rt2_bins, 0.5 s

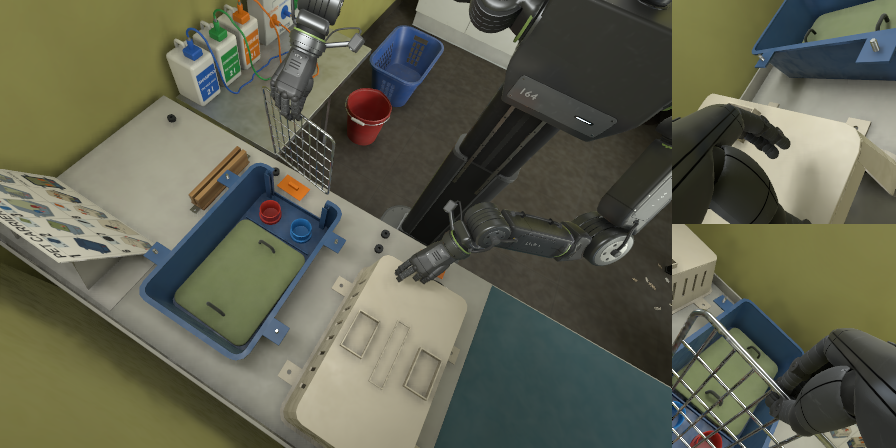R 404 -440 412, 0 1 -100, 100 4 0, 0, tips 11 39 103, 17 42 104, 4 44 105, -10 37 101, -23 41 92. L 457 -73 193, -1 -2 -100, -86 50 0, 66, tips 12 0 104, 20 -78 106, 5 -78 105, -8 -34 56, -18 -33 50. Base. Camera 813 -179 903, -44 -13 -89, -51 85 12

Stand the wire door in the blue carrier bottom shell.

0 143 128 112 134 128 154 255 128 128 128 128 128 128 128 128 128 128 128 129 128 128 128 128 128 128 128 128 128 44 128 128 128 128 128 128 128 128 128 128 128 128 128 128 128 128 128 128
